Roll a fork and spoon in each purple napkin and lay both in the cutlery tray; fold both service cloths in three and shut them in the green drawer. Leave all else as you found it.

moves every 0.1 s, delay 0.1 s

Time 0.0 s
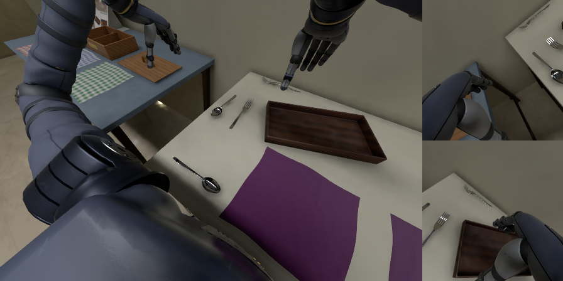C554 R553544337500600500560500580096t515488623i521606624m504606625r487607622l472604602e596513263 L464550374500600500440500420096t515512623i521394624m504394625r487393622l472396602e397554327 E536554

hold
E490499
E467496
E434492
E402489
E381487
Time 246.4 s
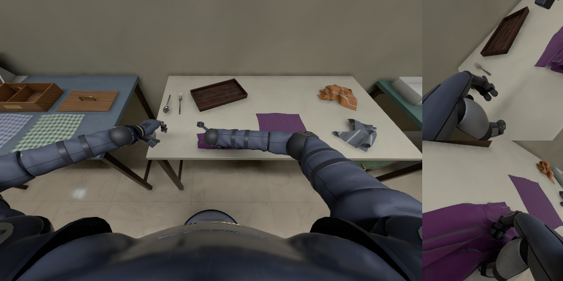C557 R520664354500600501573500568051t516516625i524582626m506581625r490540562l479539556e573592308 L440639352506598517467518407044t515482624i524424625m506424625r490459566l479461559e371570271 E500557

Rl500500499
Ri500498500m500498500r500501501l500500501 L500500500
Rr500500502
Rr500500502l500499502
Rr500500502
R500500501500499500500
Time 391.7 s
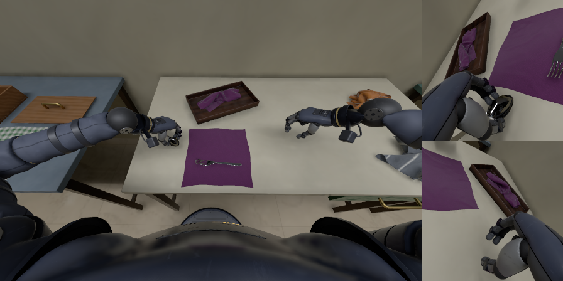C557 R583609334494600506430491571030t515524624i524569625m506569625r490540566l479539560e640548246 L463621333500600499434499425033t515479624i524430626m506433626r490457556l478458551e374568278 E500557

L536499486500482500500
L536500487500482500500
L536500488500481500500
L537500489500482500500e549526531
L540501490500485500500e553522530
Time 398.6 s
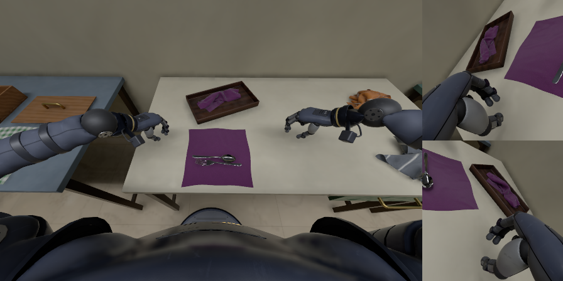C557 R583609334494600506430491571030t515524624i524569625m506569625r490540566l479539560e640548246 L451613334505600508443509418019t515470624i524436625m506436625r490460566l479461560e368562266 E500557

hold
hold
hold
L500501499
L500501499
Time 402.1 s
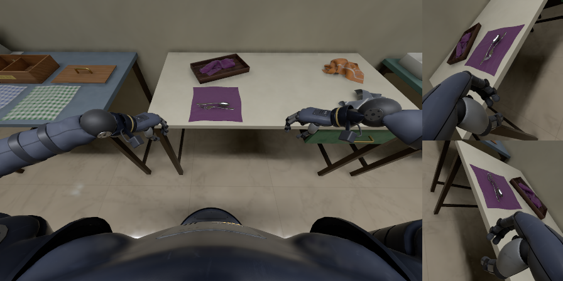C557 R583609334494600506430491571030t515524624i524569625m506569625r490540566l479539560e640548246 L451613334505600508443509418019t515470624i524436625m506436625r490460566l479461560e368562266 E500557

R479511511509508504500t500490500i500510500m500510500 L512509512509494496500t500511500i500489500m500489500
R476513513510509505500t500485500i500515500m500515500 L515510513510494496500t500519500i500482500m500481500
R476512513509509505500 L514510512510494496500t500517500i500483500m500483500
R477511511509508505500 L513509511509494496500
R480510510509507505500 L512508511508494497500
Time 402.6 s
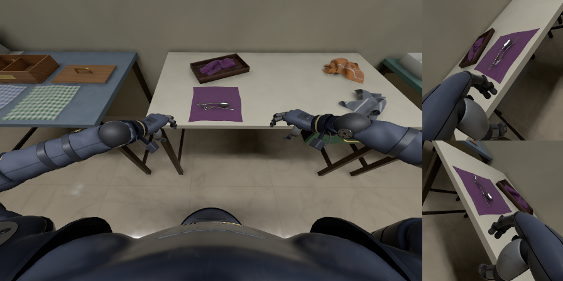C557 R572615340489597522442476577058t515511624i524583625m506584626r490540566l479539560e639550251 L458618340510597524453526416056t515488624i524417625m506417625r490460566l479461560e370570269 E500557

R480509509508507504500e496517512 L511508510508495497500
R479510510508508504500e494525513 L512509511509495497500
R479511512509508505500e493532510 L513510512510494497500
R477511513510509505500 L514510512510493496500
R476513513510510505500 L514511513510493496500
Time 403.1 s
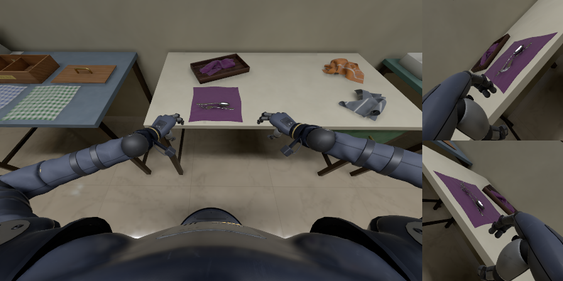C557 R560621347485591539456458579060t515509624i524584625m506585626r490540566l479539560e637562258 L465623347513591540464542417060t515491624i524415625m506416625r490460566l479461560e377583271 E500557

R475513514511510506500 L515511514511493496500
R474513514511509506500 L515511513511493496500
R474513513511509505500 L515511513511494496500
R474513513511510505500 L515511514511494496500e525528498
R473513513510510505500e467544506 L515511514511493496500e528527498
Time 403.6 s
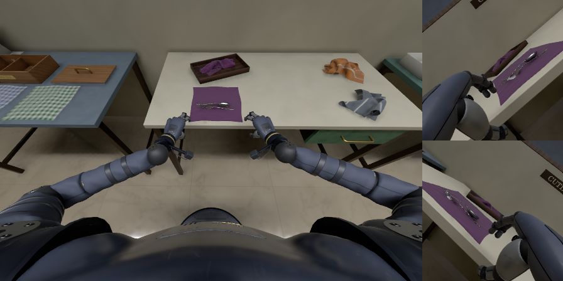C557 R546628355485579559476439575060t515509624i524584625m506585626r490540566l479539560e626587263 L473629355514579559479561423060t515491624i524415625m506416625r490460566l479461560e389601269 E500557

R474513513510509505500e465539505 L515511513510493496500
R483509509507506503500 L510507508507496497500
L504502503
hold
R500500499
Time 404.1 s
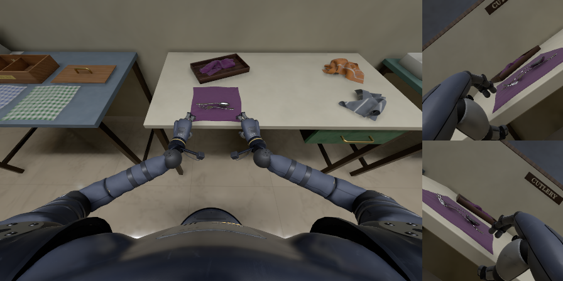C557 R537632361488571569488429570060t515509624i524584625m506585626r490540566l479539560e612603265 L479632360512571569488571430060t515491624i524415625m506416625r490460566l479461560e400611268 E500557

hold
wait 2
L500499500
hold
hold
R500508503 L499509504
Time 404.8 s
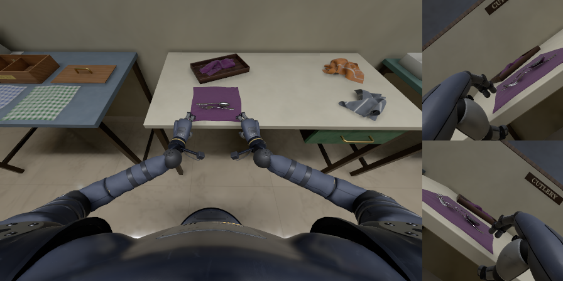C557 R537632360488571569488430570060t515509624i524584625m506585626r490540566l479539560e612603265 L479632361512571569488571430060t515491624i524415625m506416625r490460566l479461560e400611268 E500557

R500516505 L499516507
R500516506 L500516508
R500512508 L500512509
R500507510 L500507511
R500503512 L500503513
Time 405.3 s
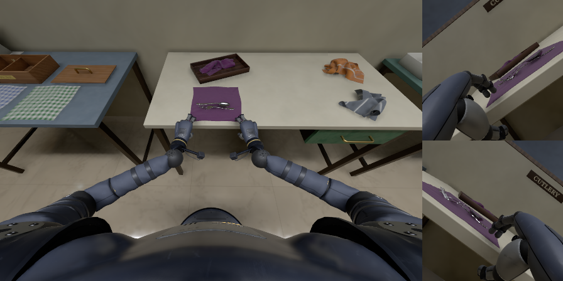C557 R537639363488571569488430570060t515509624i524584625m506585626r490540566l479539560e610606265 L478638364512571569488571430060t515491624i524415625m506416625r490460566l479461560e403612268 E500557

R500502511 L500502513500499500500
R499502509 L500502510
R500503505 L500503506
R500504502 L499504502
R500505500 L500504500
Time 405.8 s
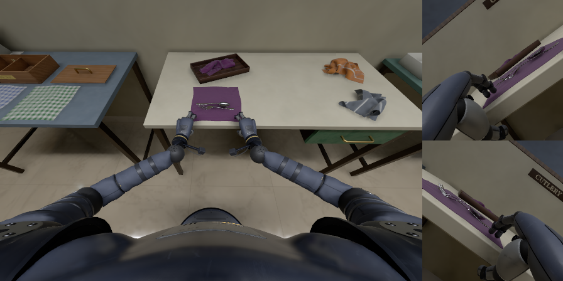C557 R537640368488571569488430570060t515509624i524584625m506585626r490540566l479539560e607607267 L478640370512571569488571430060t515491624i524415625m506416625r490460566l479461560e405613271 E500557

R500504500501500500500 L500505500e500500501
R500503499502500500500 L500504499502500500500
R500503498503500501500 L500502498503500500500
R500503497503500501500i500499500m500499500 L500502496503500499500
R500503495503500500500i500498500e500502497 L500502495504500499500i500501500
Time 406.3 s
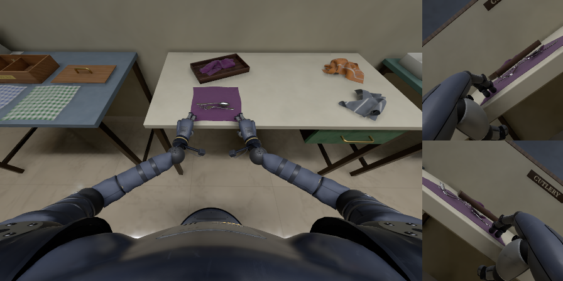C557 R537642368487569572488427568061t515509624i524586625m506586626r490540566l479539560e606609266 L478642370512569571488572432061t515491624i524415625m506415625r490460566l479461560e406614270 E500557

R500503494504500500500 L500502494504500499500m500502500
R500502493504500501500i500497500m500497499 L500502493503500499500
R500502491503500501500 L501502492503500500500i499502500
R500502490503500501500i500497500 L500502490504500500500i499502501
R501503490503500501500i500497500 L500502489504500499500m500503500
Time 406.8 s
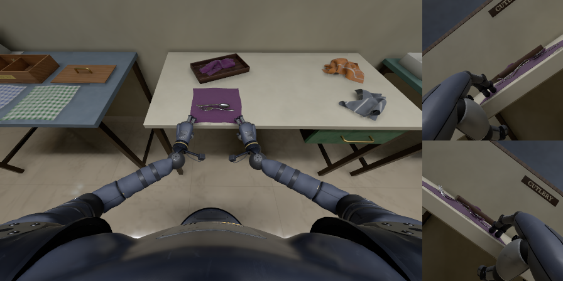C557 R537642365486563576489423562061t515509624i524585625m507585625r490540566l479539560e606610263 L478642366513564576489577437061t515491624i524415625m506415625r490460566l479461560e406615267 E500557

R501502489504500500500m499497500 L500501489504500499500i500503500
R500502487504500500500 L500502487503500500500i500503500
R500502487503500501500i500497500 L500501487503500500500
R500502492 L500501492
R500501497i500497500m500498500
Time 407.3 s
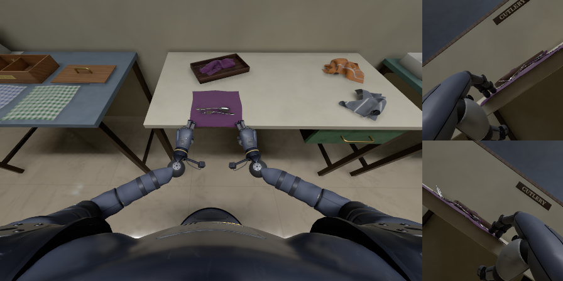C557 R537642359486558580490418557060t515509624i524585625m506584625r490540566l479539560e606611258 L479642360514558580490582443060t515491624i523416626m506416625r490460566l479461560e405617261 E500557

hold
Li500500499
hold
Rm501498500 Li501499500m500501500
R500501501501500500500t500501500m501499500 L500501500501500500500t500499500i500501500
R500500501504500501500t500506500i500496500m500497500l500500499 L500500501504500499500t500494500i500503500m500503500l500500499
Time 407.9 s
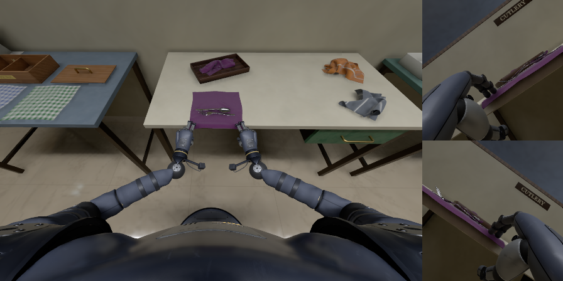C557 R537643358486557581490418556059t515509624i524583625m506584625r490540566l479539560e606611258 L479642359514557581490582444060t515491624i524416625m506416625r490460566l479461560e405617261 E500557

R500499501508500501500t501513500i499493500m500494500r500500497l500500498 L501499501508500498500t500496500l500499500
R500500502510500502500t501521497i499490499m500490498l501500497 L501499502510500498500t500494500i500503500
R499500503510500502500t500501500i500498500m500498500r500500501l500500501 L501500503510500498500t500487499i500507500m500507499r500500498l500500498
R499500503510500502500t500499500i500499500m500498500 L500500503510500498500t500499500i500501500m500501500r499500500l500501500
R499500503510500502500t499494501i501500500m500497501 L500500503510500499500t500492499i500505500m500505499r500499499l500500499
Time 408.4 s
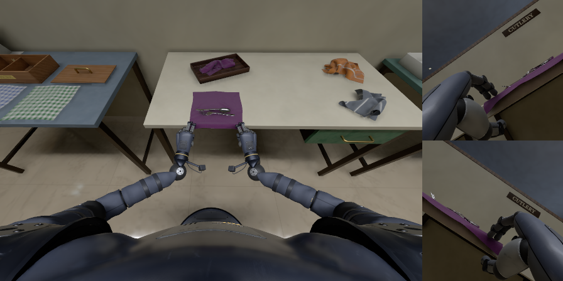C557 R537642359484543589492410542039t515522624i523575625m506578625r490540565l479539558e604613259 L479642361516543589493590457042t515480624i524423625m506422625r490460565l479461558e408618262 E500557

R499500503509500502500t500502500i500499500m500499500 L501500503509500499500t500501500i500503500m500503500r500500501l500500501
R499499502507500501500t500509499i500496500m500497500r500500498l500501498 L501499502508500498500t500496500i500503500m500503500
R500498502504500500500t500499500i500500501m500499500r500499500l501500500 L500498501t501488498i499506499m500506499r500500498l500500499
R500497501t500505500i500497500m500495500r500500499l500500499 L500498501501500500500t500497500i500504500m500504500r500500501l500500501
Rt500499501i500497500m500497500r500500501l500500501 L500497501t499501501i500504501m500504501
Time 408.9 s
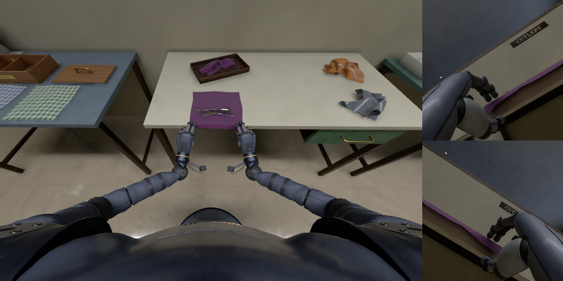C557 R536641361483531594494405530036t515523624i524574626m506575625r490540565l479539559e600614261 L479641362517531594495595469029t516472623i523429625m506428624r490460564l478461558e411618265 E500557

R500498501t500503501i500494500m500496501 L500497501t499501501i500500501m500500501r500500501l501500501
R500497501m500496500 L500497501t501489498i500505499m500505499r500499498l501500498
R500497501t500504500i500495500m500495500 L500497501t500497500i500506500m500505500r499500500l501500500
R500497501i500496500m500494500 Lt500499501r500500501
R500497501t500505498i500497499m500498499 L500498500t499501501i500504500m500504500l500500501
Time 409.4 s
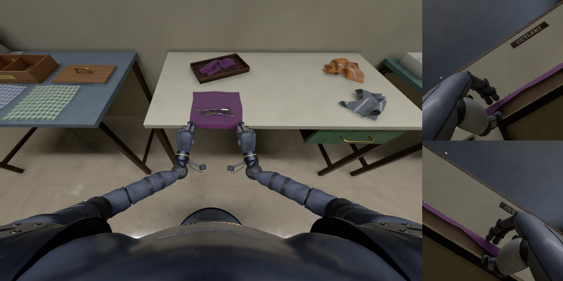C557 R536640361483531593494405531024t515527625i524566625m506568625r490540566l478539559e600614261 L479639362516531594495595469020t516469623i523435625m506433625r490460565l479461559e411618265 E500557

R500497501t501513496i499494498m500495498r500500498l501500498 L500497501t500501500i500502500m500501500
R500497500t500503500i500495500m500495500r499500500l501500500 L500497501t500493498i500505499m500504499r500500498l500500499
R500497500i500498501m500497501r500500501 L500497501t500498500i500503500m500503500r499500500l500500499
R500498501t499497502i501498501m500497501r500500501l500500501 L500497500t500498501i500505500m500504500l500500501
R500497501t500501501i500496500m500496500 L500497501t500499501m500504500r500500501l500500501
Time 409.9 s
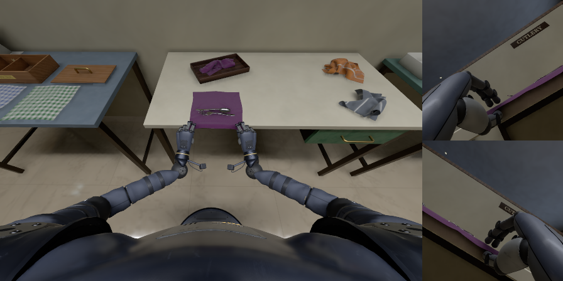C557 R536638362483531593494405531013t515533624i523561625m506562625r490540566l479539559e601614261 L479638363516531594495595469012t515467624i523440625m506438625r490460565l479461559e410618265 E500557

R500497501t500503500i500495500m500495500 L500498501t500497500i500505500m500504500
R500498501t500505500i500495500m500495500 L500497501t500496500i500505500m500504500
R500497501t500505500i500495500m500495500 Lt500496500i500505500m500504500
Ri500495500m500495500 L500498500t500496500i500505500m500504500
Rt500504500i500494500m500495500 Lt500496500i500505499m500504500
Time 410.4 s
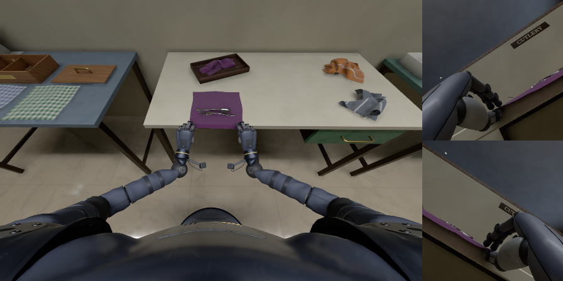C557 R536637362483531594494405531001t515538624i524554626m506554625r490540566l479539559e601614262 L479637363516531594495595469002t515463624i524447626m506444625r490460566l479461560e410618265 E500557

Rt500505500i500494499m500495500 Lt500496500i500506498m500504500
Rm500494500 Lt500495500i500505499m500504500
Rt500507499 Lt500494500m500504500
Rm499496498 Lt500493499m500505500
Rt501514495i497493497m498491495r500500499l500500499 Lt500491497i498504499m500504498l500500499
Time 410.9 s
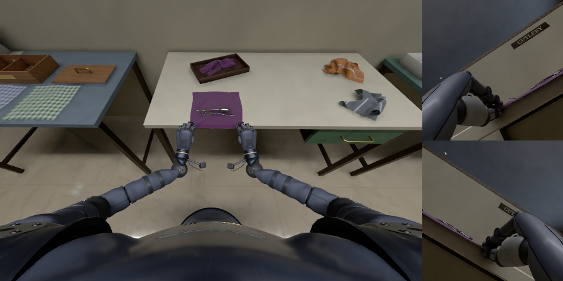C557 R536636362483531594494405530000t515539626i525550626m507552628r490540566l479539559e601613262 L479636363516531594495595469000t515461626i525450626m506449626r490460566l479461560e410618265 E500557

Rt502524490i495488495m498486492r500500497l500500497 Lt502479492i496510497m499509495r500500497l500500497
Rt503529486i495485493m498483490 Lt503469486i494515494m498514492l501500497
R500502500t504528487i495485493r500500497l501501497 Lt503468485i494515493m498515491r500500497
Rr500500497 Li494514494r500500497l501499497
Rr500500497l501501498 Li493512494
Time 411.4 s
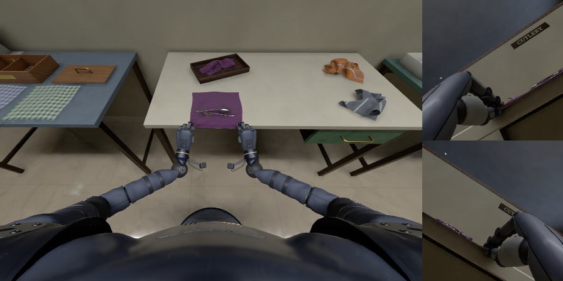C557 R536636362483531594494405530000t514542625i524549625m507552627r490540562l479540556e601613262 L479636363516531594495595469000t515459625i526453625m506449626r490460563l479461557e410618265 E500557

Ri494487494r500500497l500500498 Li494513494r500500497l500500498
Rl500500498 Li497515493r500500497l500500498
Rr500501497l500500498 Li498516493l500500498
Rl500501498 Lr500499497l500499498
R501500501497500500500 L500499501497500500500l500499498
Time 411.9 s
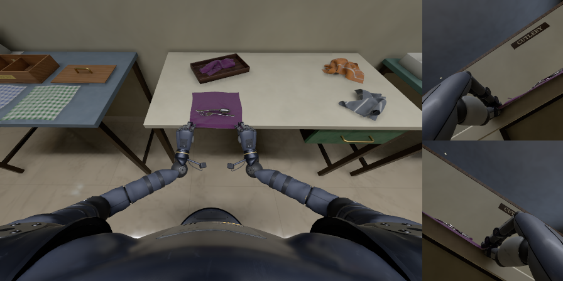C557 R536636362483531594494405530000t515542625i527548625m507552627r490541558l479541553e601614262 L479636363516531594495595469000t514458625i523451625m506449626r490460559l479460553e410618265 E500557

R501495502491501499500r499501499l500501499 L500493503491500501500
R501490504487501497500l500501499 L500488504487500503500r500499499l500499499
R501486506486500497500r500501499 L500485505486500503500e491495499
R501485507485500497500r500501499e511490503 L500485507485500502500r499498499e493494503
R500487507485500497500 L500487508485500502500e494494507
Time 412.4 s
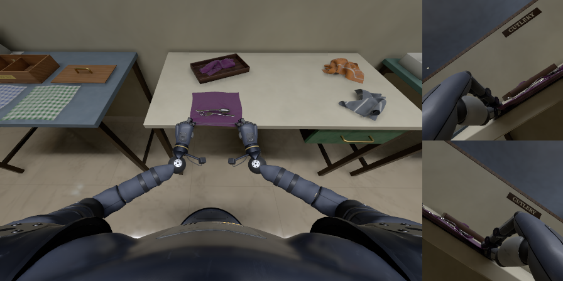C557 R536632364485549586492413549000t515542624i527548625m507551627r490542556l478542551e605612260 L479632365515550586492587451000t514458625i523452625m506449626r490458556l478458551e407617264 E500557

R500486508485500497500r500501499 L500487508485500503500
R500487508485500497500 L500488508485500503500
R501488509485500497500 L500489509485500503500
R500490510484499497500 L500490510484501503500
R500491512483499497500 L500491511483501503500
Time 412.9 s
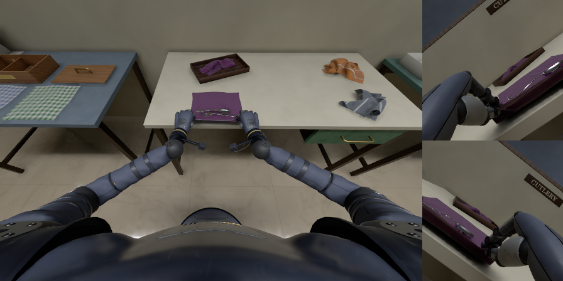C557 R536627368488573568487431571000t515542624i527548625m507551627r490543556l478542551e609605268 L480627369512573568488569428000t514458625i523451625m506449626r490457556l478458551e404612272 E500557

R500491513483499496500 L500492512483501503500
R499491514483498496500 L499492514483501503500
R500493516483499497500 L499492516483501503500e501475533
R500493518483499497500 L500493517483501503500
R500494519483499497500e492474531 L499494519483501503500m499516491
